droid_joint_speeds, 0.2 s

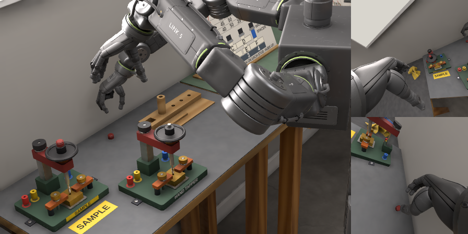R joints 97 26 -124 68 101 -28 12, 667 -133 131, -1 0 -100, 87 49 -1, 33, tips 12 17 105, 20 62 105, 5 62 106, -8 33 56, -18 33 50. L joints 165 68 -130 113 101 -81 40, 440 311 472, 0 0 -100, -100 0 0, 81, tips 13 10 103, 18 -89 104, 3 -90 105, -11 -90 102, -24 -88 86. Torso joints 800. Base. Camera 3 1350 1010, 26 -83 -50, -96 -26 -7

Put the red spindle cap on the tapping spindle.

[-0.57, -0.19, 0.33, -0.82, 0.21, -0.02, -0.53, 0.60, 0.000, 0.000, 0.000, 0.000, 0.000, 0.000, 0.000, 0.000, 0.000, 0.000, 0.000, 0.000, 0.000, 0.000, 0.000, 0.00, 0.00, 0.00, 0.00, 0.00, 0.00, 0.00, 0.00, 0.000, 0.000, 0.000, 0.000, 0.000, 0.000, 0.000, 0.000, 0.000, 0.000, 0.000, 0.000, 0.000, 0.000, 0.000, 0.000, 0.000, 0.000, 0.00]
